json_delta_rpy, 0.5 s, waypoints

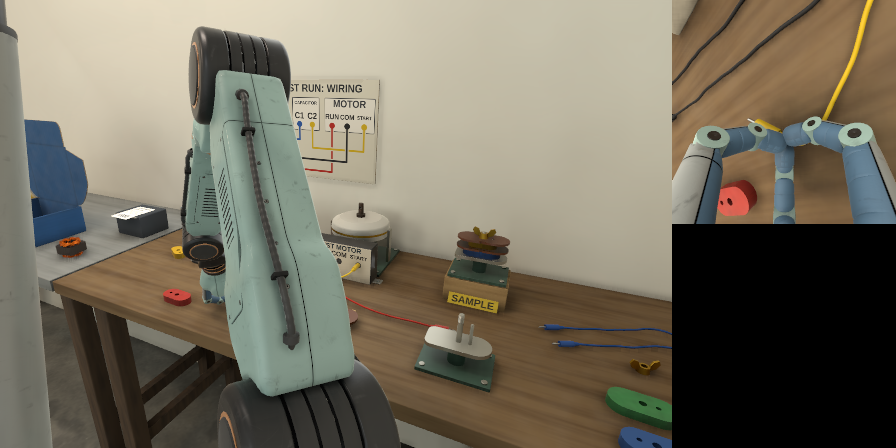R 502 277 18, 55 6 -83, -83 -9 -56, 1, tips 0 -6 130, 10 2 133, -7 5 133. Base. Camera -268 -50 489, 94 10 -34, 11 -99 1

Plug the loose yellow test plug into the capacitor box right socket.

{"arm": {"position": {"x": -2.9, "y": 0.3, "z": -10.0}, "rotation": {"roll": 0.1, "pitch": 0.3, "yaw": 0.1}, "grip": 0.18, "thumb": {"thumb_x": 0.0, "thumb_y": -14.5, "thumb_z": 2.7}, "index": {"index_x": 8.4, "index_y": 9.4, "index_z": -0.8}, "middle": {"middle_x": -12.6, "middle_y": 6.8, "middle_z": 0.0}}, "base": {"forward": 0.1, "left": -0.1, "turn_left": 0.0}}
